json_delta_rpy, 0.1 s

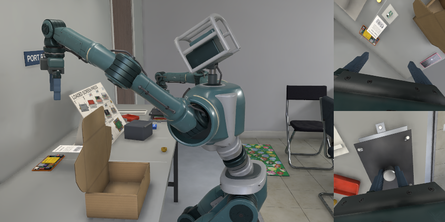R 490 -582 63, 1 1 -100, -96 -27 -1, 31. L 493 374 331, 12 -2 -99, -72 69 -10, 110. Base. Camera -230 1196 504, 35 -91 -23, -93 -35 -1

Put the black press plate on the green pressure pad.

{"right": {"position": {"x": 0.2, "y": 0.0, "z": -2.0}, "grip": 0.21}}
